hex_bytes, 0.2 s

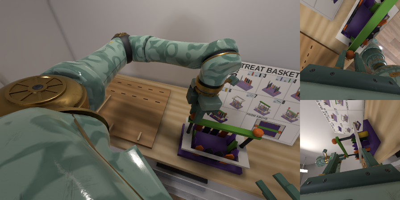R 349 439 85, -30 0 95, 0 100 -1, 70. L 154 361 267, -1 100 0, 7 0 -100, 26. Base. Head 54 47. Camera 1370, 0 73 69, 100 0 0

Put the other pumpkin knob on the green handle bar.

8008008008008008005D5800800800800800800FFF800800800800800
